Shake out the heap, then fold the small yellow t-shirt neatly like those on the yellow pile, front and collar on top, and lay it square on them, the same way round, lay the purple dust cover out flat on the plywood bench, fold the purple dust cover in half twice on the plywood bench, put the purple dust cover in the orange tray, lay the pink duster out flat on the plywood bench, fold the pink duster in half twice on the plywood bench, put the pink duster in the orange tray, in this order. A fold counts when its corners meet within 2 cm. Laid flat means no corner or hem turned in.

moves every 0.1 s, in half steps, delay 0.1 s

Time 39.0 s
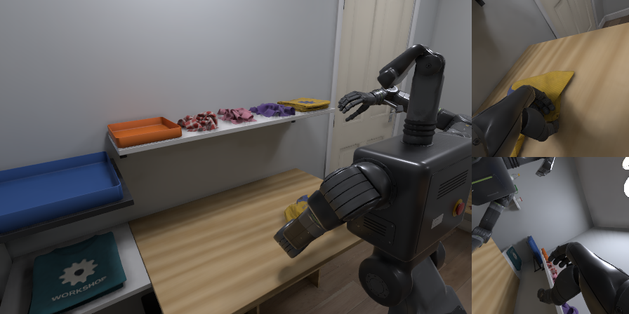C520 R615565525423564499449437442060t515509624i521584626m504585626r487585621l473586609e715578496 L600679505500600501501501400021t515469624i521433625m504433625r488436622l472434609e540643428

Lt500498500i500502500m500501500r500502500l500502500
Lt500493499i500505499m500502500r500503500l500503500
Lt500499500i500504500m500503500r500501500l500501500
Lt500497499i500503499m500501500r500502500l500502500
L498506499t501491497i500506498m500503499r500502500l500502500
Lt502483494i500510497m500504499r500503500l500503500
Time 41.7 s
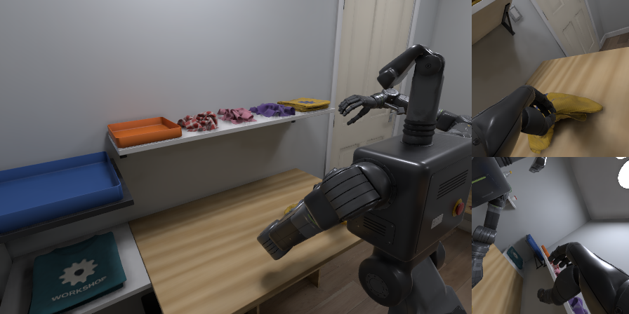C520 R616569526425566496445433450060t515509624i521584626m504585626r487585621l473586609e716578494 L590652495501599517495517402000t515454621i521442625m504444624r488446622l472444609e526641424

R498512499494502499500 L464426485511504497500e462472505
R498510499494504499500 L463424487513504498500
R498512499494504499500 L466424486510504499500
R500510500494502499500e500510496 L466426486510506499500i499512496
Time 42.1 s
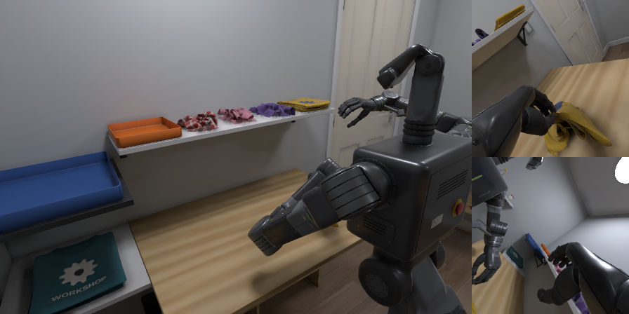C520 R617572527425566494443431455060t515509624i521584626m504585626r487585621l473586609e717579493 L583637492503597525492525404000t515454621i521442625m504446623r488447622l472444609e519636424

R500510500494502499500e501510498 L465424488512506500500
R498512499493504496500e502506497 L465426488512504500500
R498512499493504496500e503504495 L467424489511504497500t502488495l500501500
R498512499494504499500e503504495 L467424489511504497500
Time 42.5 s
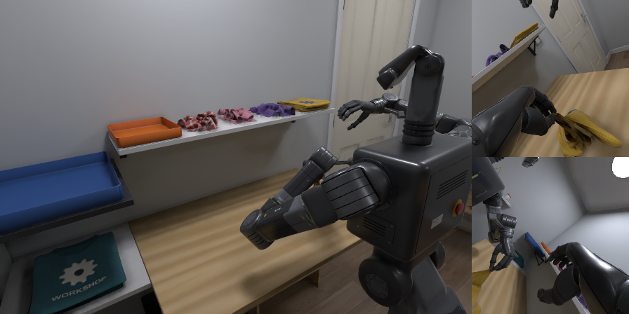C520 R617574527426567493441430459060t515509624i521584626m504585626r487585621l473586609e718581493 L576621490504594532489533406000t515454621i521442625m504446623r488447622l472445609e513631425

R498512499494502499500e502506497 L467424489512504500500m500501500
R499512497494502499500e503504495 L469424490512504500500
R498512499494504499500e503502495 L470424491510504499500
R498512499494504499500e506498494 L470424491510504499500m500502499r500501500
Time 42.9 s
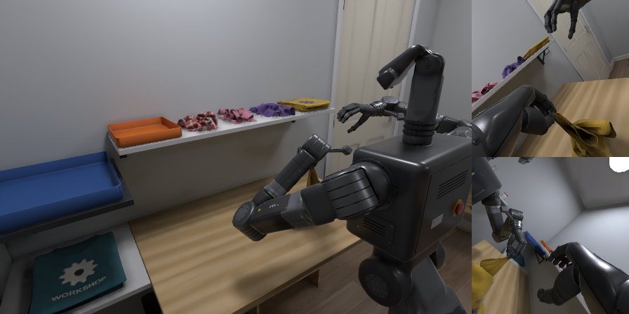C520 R617577527426567491440429463060t515509624i521584626m504585626r487585621l473586609e718582492 L570606489506592540487540409000t515453621i521442626m504446624r488447622l472445609e508624426

R497512498495504497500e503500495 L470424491511504497500
R496512495495504497500e503502495 L469424493511502497500
R496512495495504497500 L471424494509502496500
R493512496494502499500 L471424494508502498500
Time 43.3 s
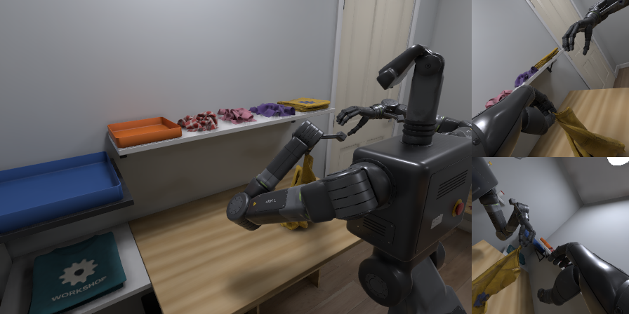C520 R617580526427568490437429468060t515509624i521584626m504585626r487585621l473586609e719582491 L564590488508588546485547413000t515453621i521442626m504446623r488448622l472445609e504616428

R493512496494502499500 L472424492510502499500
R491512495495504497500 L471422494510502499500
R493512493495504497500 L473424495511502497500
R491512492495504497500 L473422495511502497500
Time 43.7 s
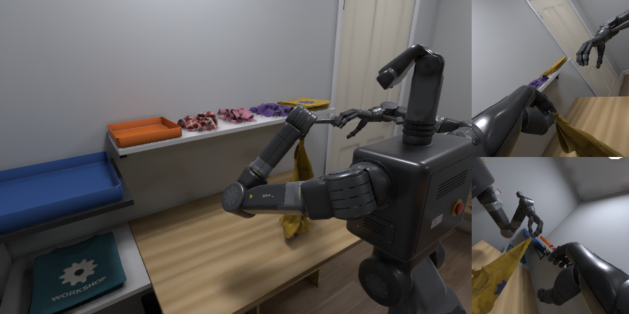C520 R615583526428569489436429473060t515509624i521584626m504585626r487585621l473586609e720582490 L558574487510585552484553416000t515453621i521442626m504446623r488448622l472445609e500608430

R490512494495504497500 L473424495511502497500
R488512493495504497500 L472422497511504497500
R488512493495504497500 L472422497511504497500
R488512493495504497500 L472422497510502499500
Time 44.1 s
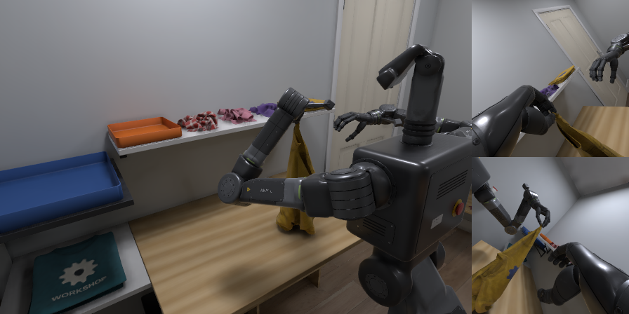C520 R614586525429570488434429477060t515509624i521584626m504585626r487585621l473586609e720582490 L553559487513581558484559421000t515453621i521442626m504446623r488448622l472445609e498599432

R487514490494502499500 L472422497510502499500
R487514490494502499500 L473422498511502497500
R487514490495504497500 L475422499509502496500
R485512491497504498500 L475422499511502497500
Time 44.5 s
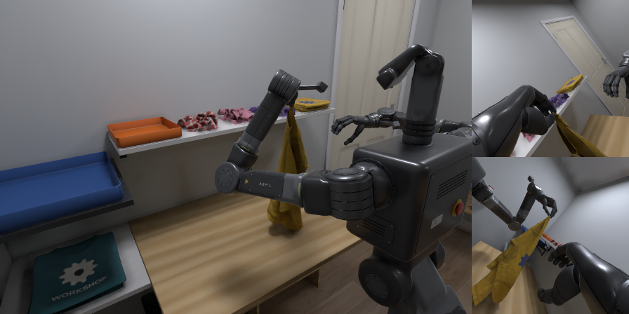C520 R611589523430570487432429482060t515509624i521584626m504585626r487585621l473586609e720582490 L548543487515576563483565426000t515453621i521442626m504446623r488448622l472445609e496590433

R485512491497504498500 L475422499511502497500
R486510492497504498500 L478432498510502499500
R491508492497502498500 L484450500
L491472499503500499500
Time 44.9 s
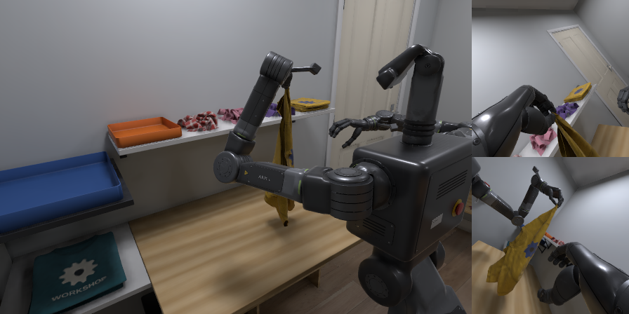C520 R609592522431571487430430485060t515509624i521584626m504585626r487585621l473586609e720583490 L544528488517572567483569430000t515453621i521442626m504446623r488448622l472445609e496581433

L497488498503500499500
L498496496
hold
hold
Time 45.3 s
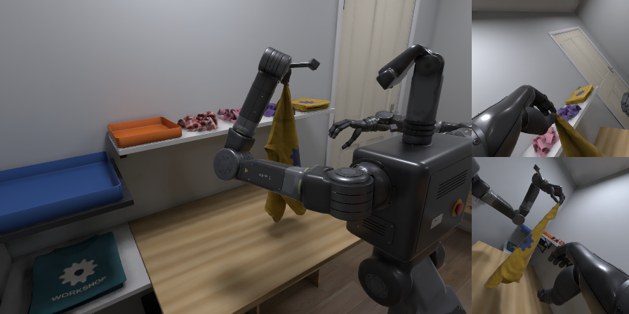C520 R608593522431571486430430486060t515509624i521584626m504585626r487585621l473586609e720583490 L543526488517571568483570431000t515453621i521442626m504446623r488448622l472445609e496579434

hold
hold
hold
hold
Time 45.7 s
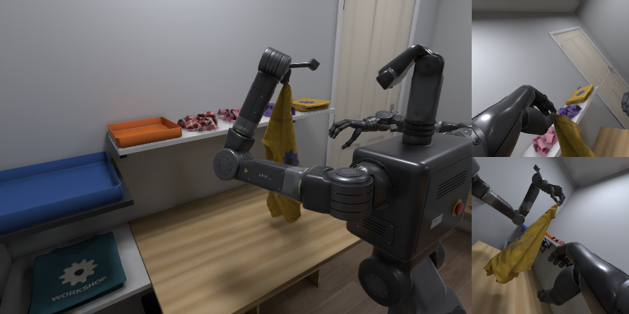C520 R608593522431571486430430486060t515509624i521584626m504585626r487585621l473586609e720583490 L543526488517571568483570431000t515453621i521442626m504446623r488448622l472445609e496579434

hold
hold
hold
hold
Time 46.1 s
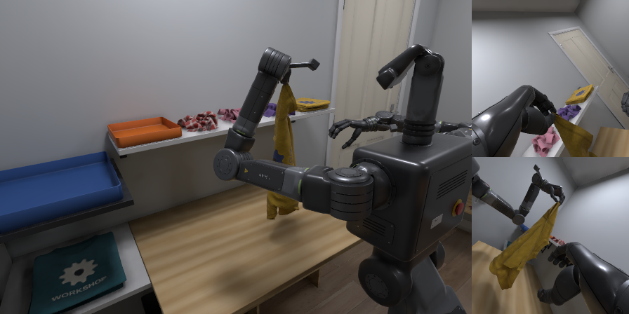C520 R608593522431571486430430486060t515509624i521584626m504585626r487585621l473586609e720583490 L543526488517571568483570431000t515453621i521442626m504446623r488448622l472445609e496579434

Lt503488495
hold
hold
hold
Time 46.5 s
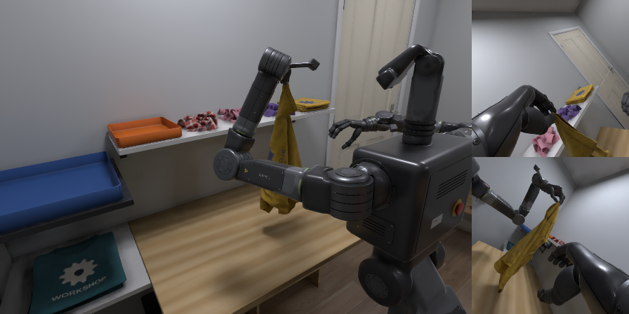C520 R608593522431571486430430486060t515509624i521584626m504585626r487585621l473586609e720583490 L543526488517571568483570431000t515453621i521442626m504446623r488448622l472445609e496579434

Li499513496l501501500
hold
hold
Li499513495m500502500r500501500
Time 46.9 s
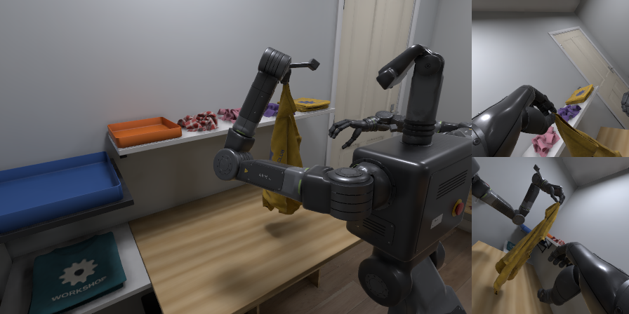C520 R608593522431571486430430486060t515509624i521584626m504585626r487585621l473586609e720583490 L543526488517571568483570431000t515453621i522442626m504446623r488448622l473446609e496579434

hold
Lt503487494
Li498513495l500501500
Lm501502499
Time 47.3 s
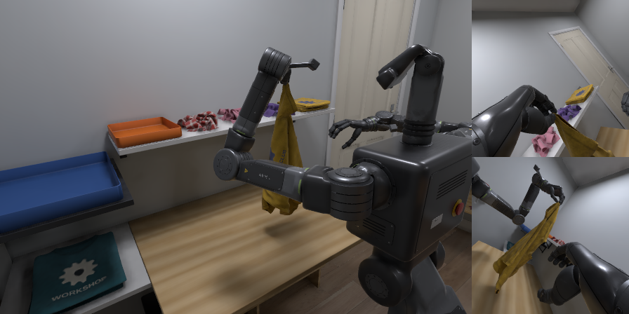C520 R608593522431571486430430486060t515509624i521584626m504585626r487585621l473586609e720583490 L543526488517571568483570431000t515453621i522443626m504447624r488449622l473446609e496579434

hold
hold
hold
hold
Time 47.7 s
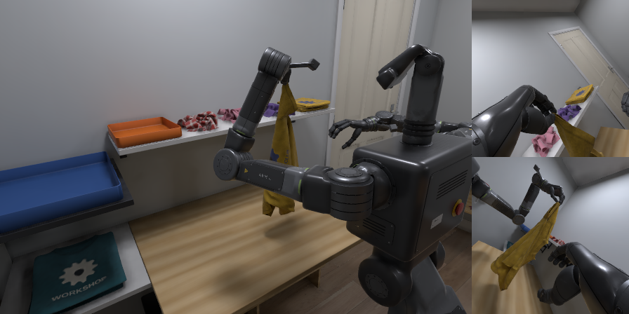C520 R608593522431571486430430486060t515509624i521584626m504585626r487585621l473586609e720583490 L543526488517571568483570431000t514453621i522442626m505447624r488449622l473447609e496579434

hold
hold
hold
hold
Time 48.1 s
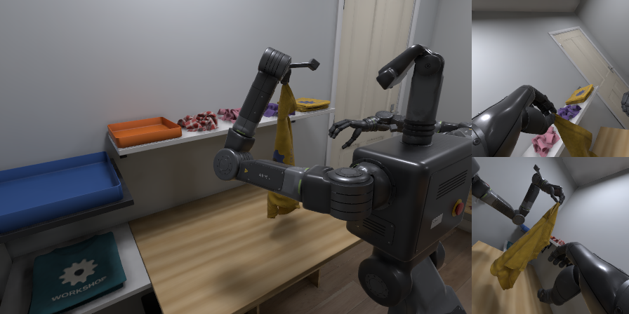C520 R608593522431571486430430486060t515509624i521584626m504585626r487585621l473586609e720583490 L543526488517571568483570431000t514453621i522443626m505447624r488449622l473447609e496579434

hold
hold
hold
hold
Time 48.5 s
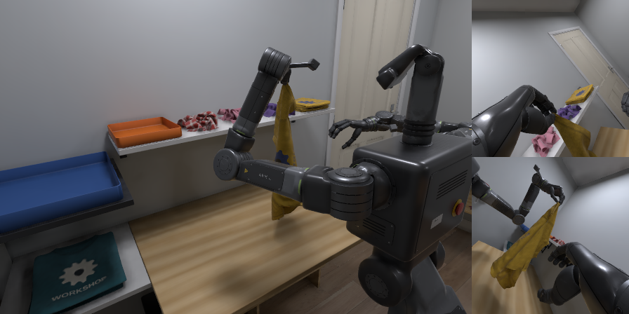C520 R608593522431571486430430486060t515509624i521584626m504585626r487585621l473586609e720583490 L543526488517571568483570431000t514453621i522442626m505447624r488449622l473447609e496579434

hold
hold
hold
hold
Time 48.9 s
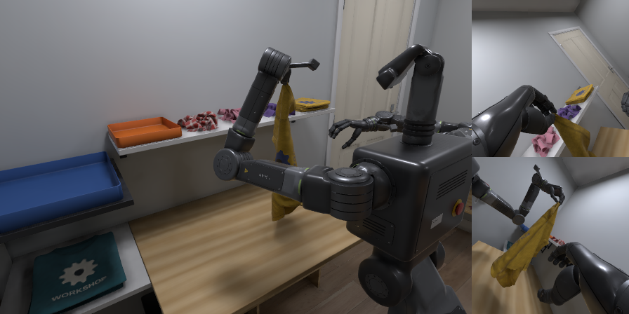C520 R608593522431571486430430486060t515509624i521584626m504585626r487585621l473586609e720583490 L543526488517571568483570431000t514453621i522442626m505447624r488449622l473447609e496579434

hold
hold
hold
hold
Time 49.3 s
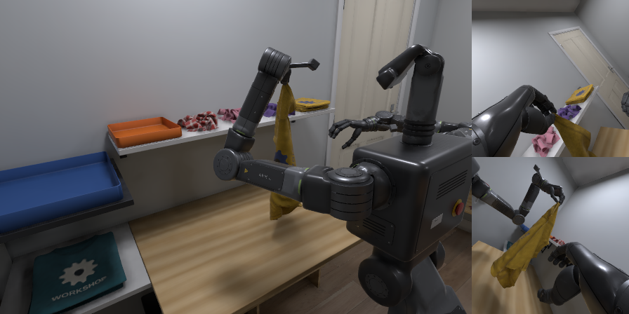C520 R608593522431571486430430486060t515509624i521584626m504585626r487585621l473586609e720583490 L543526488517571568483570431000t514453621i522443626m505447624r488449622l473447609e496579434

hold
hold
hold
hold
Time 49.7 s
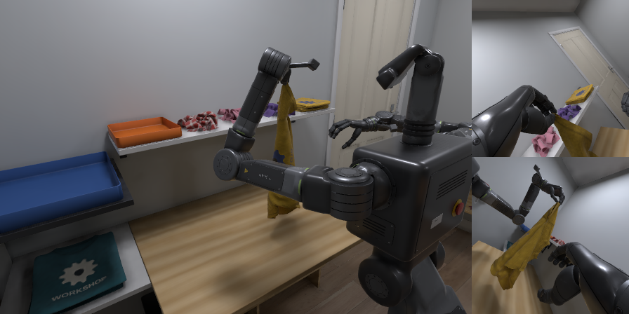C520 R608593522431571486430430486060t515509624i521584626m504585626r487585621l473586609e720583490 L543526488517571568483570431000t514453621i522443626m505447624r488449622l473447609e496579434

hold
hold
hold
hold
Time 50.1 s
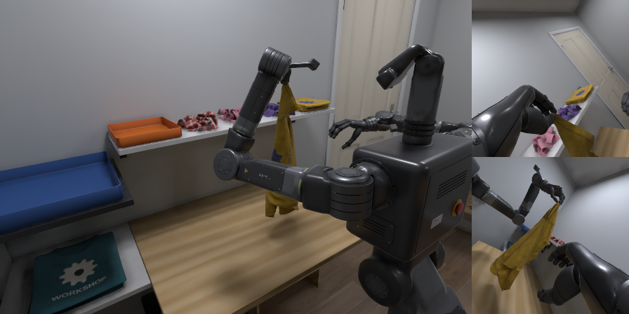C520 R608593522431571486430430486060t515509624i521584626m504585626r487585621l473586609e720583490 L543526488517571568483570431000t514453621i522442626m505447624r488449622l473447609e496579434

hold
hold
hold
hold
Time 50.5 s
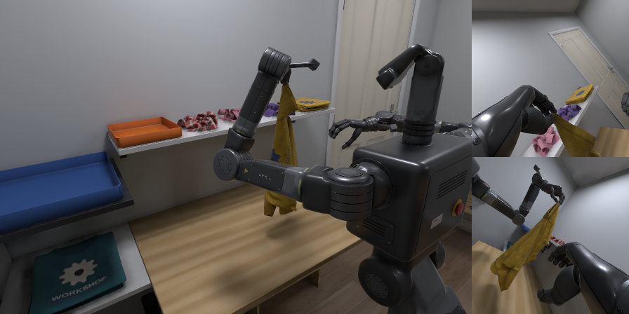C520 R608593522431571486430430486060t515509624i521584626m504585626r487585621l473586609e720583490 L543526488517571568483570431000t514453621i522443626m505447624r488449622l473447609e496579434

hold
hold
hold
hold
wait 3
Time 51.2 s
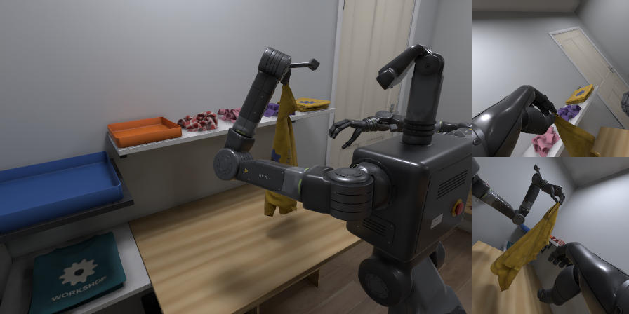C520 R608593522431571486430430486060t515509624i521584626m504585626r487585621l473586609e720583490 L543526488517571568483570431000t514453621i522442626m505447624r488449622l473447609e496579434

hold
hold
hold
hold
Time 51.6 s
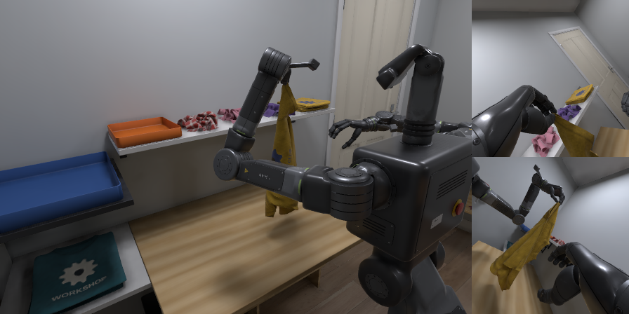C520 R608593522431571486430430486060t515509624i521584626m504585626r487585621l473586609e720583490 L543526488517571568483570431000t514453621i522442626m505447624r488449622l473447609e496579434

hold
hold
hold
hold
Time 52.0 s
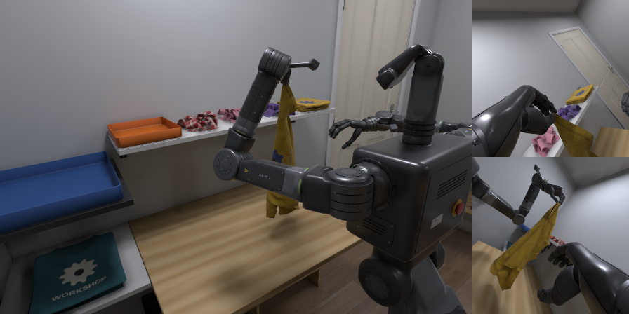C520 R608593522431571486430430486060t515509624i521584626m504585626r487585621l473586609e720583490 L543526488517571568483570431000t514453621i522442626m505447624r488449622l473447609e496579434

R490506501493500500500t500501500i500499500m500499500r500499500l500499500
R484514504485502502500t500502500r500497500l500498500
R476524509476502502500t501511499i500495499m500497499
R471528513470504503500t500502500i500499500m500499500
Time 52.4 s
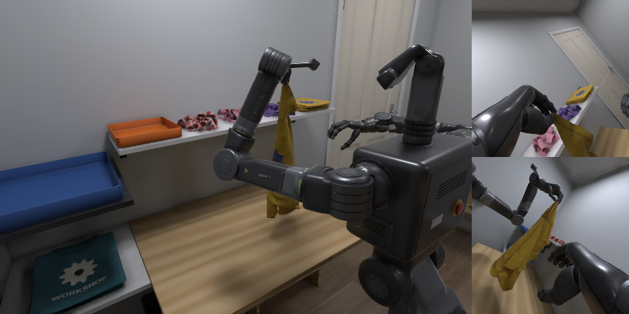C520 R607594522430570483431429490059t515510624i521584626m504584626r487584621l473585609e718585491 L543526488517571568483570431000t514453621i522442626m505447624r488449622l473447609e496579434

R467530512469504505500t500510499i500494500m500496499e474548519
R466532510467504504500t500496500i500501500m500499500e471556517
R469530509467502504500t500496500e470558515
R469528509467504504500e469554512 L499498495
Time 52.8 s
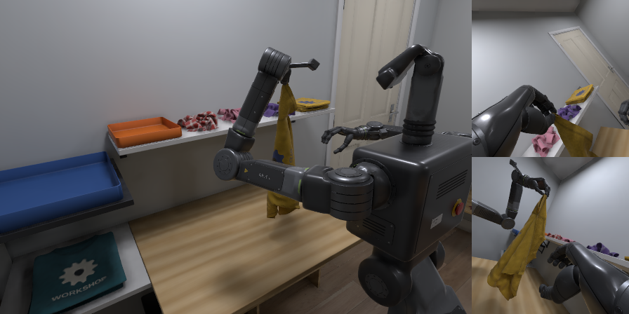C520 R601600524428563470432427507048t515518624i521579625m504581625r487582621l473584609e713594495 L543526488517571568483570431000t514453621i522442626m505447624r488449622l473447609e496579434

R468528506467504504500e470554507
R466528505469504505500e469554505
R467528504469504505500e468554502
R469526505468504502500e469552500
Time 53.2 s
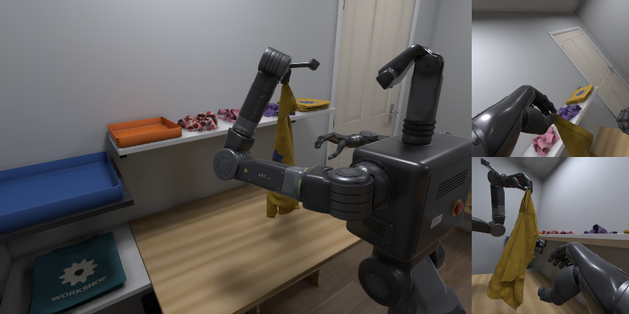C520 R594606526426552458435429526055t515512624i521582625m504582625r487582621l473584609e707605497 L543526488517571568483570431000t514453621i522442626m505447624r488449622l473447609e496579434

R468524502468502502500e469550497
R469524500467502504500e468550495
R468524499467504504500e470548491
R469524497467504504500e471548489
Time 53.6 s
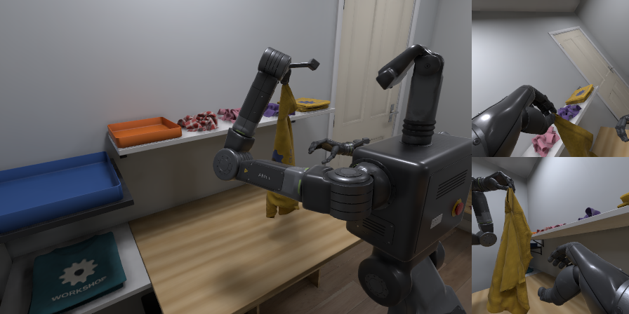C520 R588611527424540448437435543055t515512624i521582625m504582625r487582621l473584609e700616497 L543526488517571568483570431000t514453621i522442626m505447624r488449622l473447609e496579434

R470520496468502502500e470544488
R470520496469500500500e467540489
R470518496471496498500e465534495
R468520495469492497500e463530499
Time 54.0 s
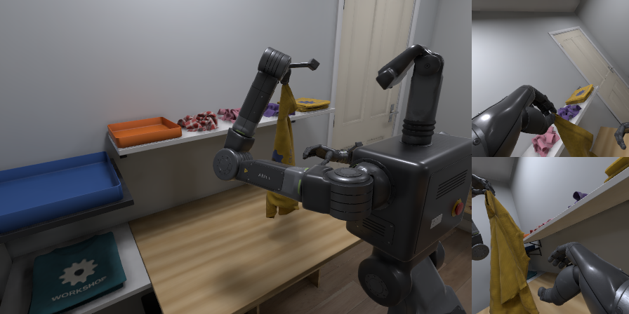C520 R582616526423526442439446558055t515512624i521582625m504582625r487582621l473584609e694625495 L543526488517571568483570431000t514453621i522442626m505447624r488449622l473447609e496579434

R466518494469492497500e461528499
R467518492470492496500e460526497
R467518492470490496500e460526497
R467516492470490496500
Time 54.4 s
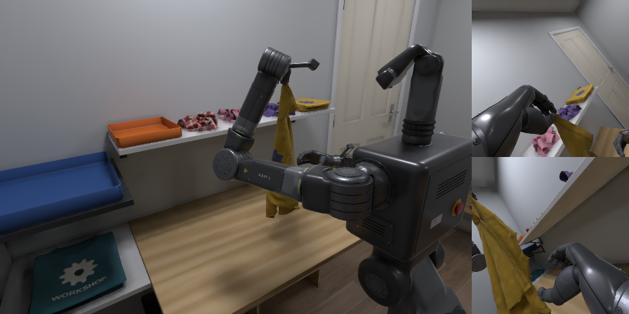C520 R575620525427513433434461565055t515512624i521582625m504582625r487582621l473584609e686631494 L543526488517571568483570431000t514453621i522442626m505447624r488449622l473447609e496579434

R466516491470490496500
R467516489470490496500e467516501
R466516486470492496500e464522494
R466514486470492496500
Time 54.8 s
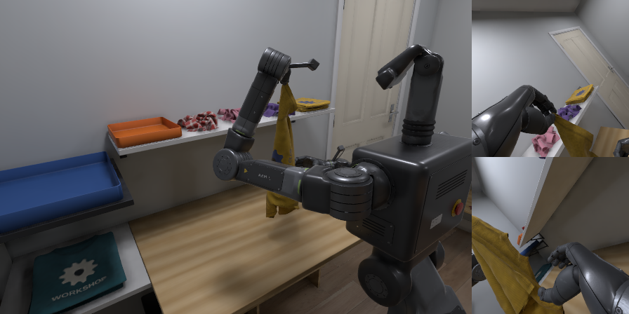C520 R568623524432500426428478566055t515512624i521582625m504582625r487582621l473584609e678635495 L543526488517571568483570431000t514453621i522442626m505447624r488449622l473447609e496579434

R467512485470490496500
R467512485470490496500
R473510486476494497500
R481506489482496498500
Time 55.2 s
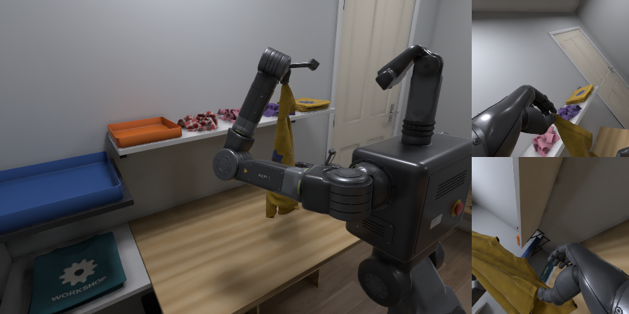C520 R562626521437485424424494564055t515512624i521582625m504582625r487582621l473584609e672638494 L543526488517571568483570431000t514453621i522442626m505447624r488449622l473447609e496579434

R493502493491498499500e488508493
hold
R501498498
hold
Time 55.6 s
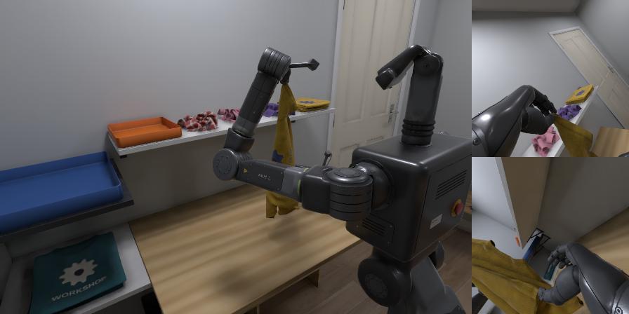C520 R559627520438479424422500563055t515512624i521582625m504582625r487582621l473584609e669639493 L543526488517571568483570431000t514453621i522442626m505447624r488449622l473447609e496579434

R499498497500500500500
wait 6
R505496489t500505500i500495500m500496500r500496500l500496500
R506494475m500495500r500495500l500495500
R507494462t500505500i500495500r500495500l500495500
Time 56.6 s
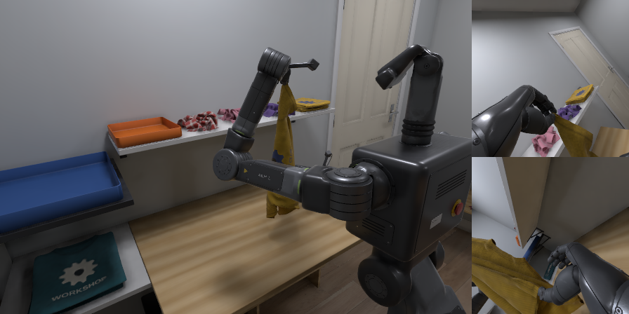C520 R559626518438479424422500563051t515514624i521580625m504580625r487580621l473582609e669639493 L543526488517571568483570431000t514453621i522442626m505447624r488449622l473447609e496579434

R505492454t500502500i500499500m501500500r500497500l500497500
R499490455t500508499i500497500m500499500r500498500
R491490457t499500500i500500501
R483490459t500506500i500496500m500497500
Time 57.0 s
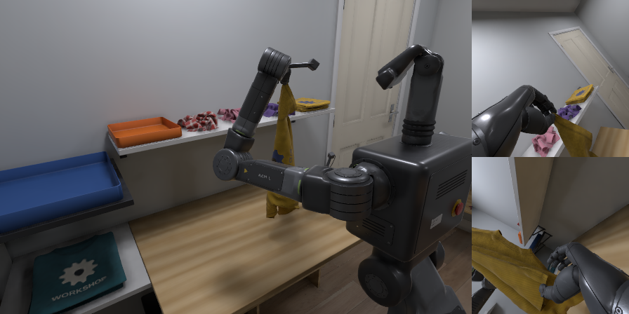C520 R560625510438479424422500563042t515520624i521576625m504577625r487576622l473578609e674641490 L543526488517571568483570431000t514453621i522442626m505447624r488449622l473447609e496579434

R479490461t500498500i500499500m500499500
R478490470
R482492480t500497500i500501500
hold
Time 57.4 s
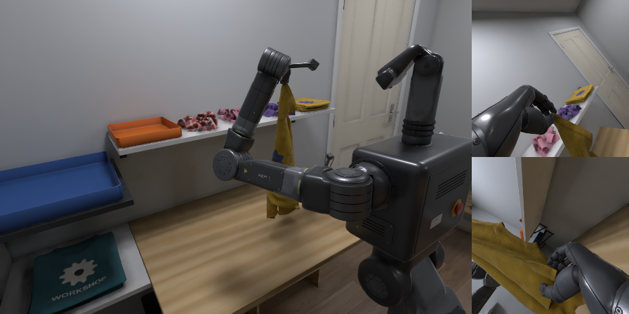C520 R555623503438479424422500563041t515519624i521575625m504576625r487576622l473578609e673642488 L543526488517571568483570431000t514453621i522442626m505447624r488449622l473447609e496579434

R499498495
hold
R501498498t500504500i500495500m500495500r500495500l500495500
hold
